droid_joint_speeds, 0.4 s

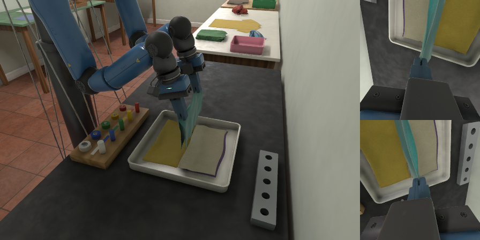R joints 7 12 114 2 -109 -96, 536 -268 178, 31 0 -95, 95 -1 31, 3. L joints -37 26 93 -11 -104 -57, 537 -85 179, 30 0 -95, -95 1 -30, 3. Torso joints 714. Base. Camera 704 -859 594, -23 78 -58, 96 29 0

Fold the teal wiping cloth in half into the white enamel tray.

[-0.01, 0.00, 0.00, -0.01, 0.00, 0.01, 0.94, 0.01, 0.00, 0.01, 0.00, 0.00, 0.00, 0.94, 0.000, 0.000, -0.077, -0.001]
